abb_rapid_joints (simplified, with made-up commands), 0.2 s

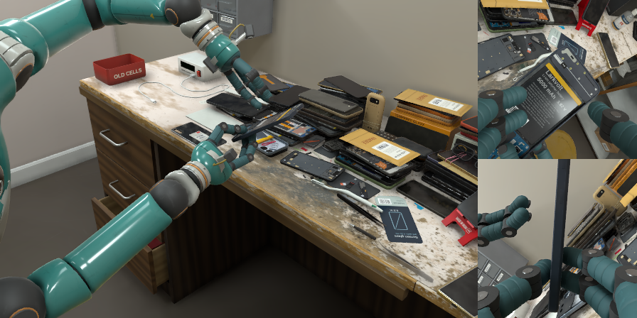R joints 65 -17 -39 64 54 -3 97, 485 386 120, 45 88 14, 63 -20 -75, 2, tips 0 -11 145, 12 10 146, -12 7 145. L joints -7 93 44 121 -99 51 -24, 520 391 208, 72 -18 -67, 27 -81 51, 53, tips 0 36 146, 12 -34 146, -12 -34 147. Torso joints 376. Camera 614 -433 560, -15 84 -52, 99 17 0
T_ROB_R: MoveAbsJ [64.7,-16.5,-39.2,64.1,53.8,-2.9,97.4], v10, fine, tool0;
T_ROB_R: g_MoveTo 2.0;
T_ROB_R: Set_thumb [0.0,-10.5,145.2];
T_ROB_R: Set_index [11.5,9.9,145.9];
T_ROB_R: Set_middle [-11.5,7.2,145.3];
T_ROB_L: MoveAbsJ [-7.0,92.8,43.8,121.2,-98.5,51.3,-23.9], v10, fine, tool0;
T_ROB_L: g_MoveTo 52.9;
T_ROB_L: Set_thumb [0.0,35.5,145.6];
T_ROB_L: Set_index [11.5,-34.5,146.3];
T_ROB_L: Set_middle [-11.5,-34.5,146.8];
Set_torso [375.9];

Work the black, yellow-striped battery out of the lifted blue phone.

T_ROB_R: MoveAbsJ [64.3,-17.6,-37.1,64.2,49.3,-4.4,93.8], v50, fine, tool0;
T_ROB_R: g_MoveTo 0.0;
T_ROB_R: Set_thumb [0.0,12.4,132.3];
T_ROB_R: Set_index [11.5,-9.6,136.6];
T_ROB_R: Set_middle [-11.5,-9.9,136.3];
T_ROB_L: MoveAbsJ [-6.1,88.0,43.5,121.7,-97.9,47.8,-20.7], v100, fine, tool0;
T_ROB_L: g_MoveTo 52.5;
T_ROB_L: Set_thumb [0.0,35.2,144.9];
T_ROB_L: Set_index [11.5,-34.8,146.4];
T_ROB_L: Set_middle [-11.5,-33.9,146.0];
